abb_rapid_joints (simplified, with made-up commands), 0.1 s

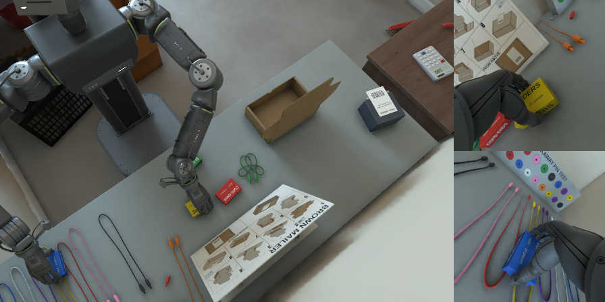R joints 92 83 -111 93 64 -35 38, 518 -505 802, 5 -2 -100, 98 -20 5, 81, tips 13 -7 103, 18 89 103, 3 91 104, -10 90 102, -23 86 87. L joints 89 11 -111 72 54 -54 78, 643 -7 799, 5 0 -100, -100 6 -5, 55, tips 13 -7 105, 17 -75 106, 3 -75 105, -11 -76 102, -23 -78 91. Torso joints 623. Base. Camera 857 -59 1939, -26 21 -94, 61 79 1
T_ROB_R: MoveAbsJ [91.8,83.1,-111.5,92.9,64.1,-35.0,37.6], v10, fine, tool0;
T_ROB_R: g_MoveTo 80.6;
T_ROB_R: Set_thumb [12.9,-7.2,103.5];
T_ROB_R: Set_index [17.6,89.2,103.3];
T_ROB_R: Set_middle [3.4,91.1,103.8];
T_ROB_R: Set_ring [-10.2,90.3,101.7];
T_ROB_R: Set_little [-22.7,85.6,86.9];
T_ROB_L: MoveAbsJ [89.3,10.5,-110.7,72.4,53.6,-54.2,78.4], v10, fine, tool0;
T_ROB_L: g_MoveTo 54.8;
T_ROB_L: Set_thumb [13.0,-7.4,104.8];
T_ROB_L: Set_index [17.5,-74.7,105.5];
T_ROB_L: Set_middle [3.4,-74.9,105.2];
T_ROB_L: Set_ring [-10.5,-75.5,102.0];
T_ROB_L: Set_little [-23.1,-78.0,90.7];
Set_torso [622.7];
Set_base [0.0,0.0,0.0];

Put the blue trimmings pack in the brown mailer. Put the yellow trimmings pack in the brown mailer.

T_ROB_R: Set_thumb [12.9,-5.2,103.5];
T_ROB_R: Set_index [17.6,87.2,104.3];
T_ROB_R: Set_middle [3.4,90.1,103.8];
T_ROB_R: Set_ring [-10.2,86.3,101.7];
T_ROB_R: Set_little [-23.7,85.6,86.9];
T_ROB_L: g_MoveTo 58.3;
T_ROB_L: Set_thumb [13.0,-3.5,104.8];
T_ROB_L: Set_index [17.5,-74.5,105.6];
T_ROB_L: Set_middle [3.3,-74.4,105.2];
T_ROB_L: Set_ring [-10.6,-75.9,102.0];
T_ROB_L: Set_little [-23.1,-76.9,91.3];
Set_base [0.0,0.2,0.0];
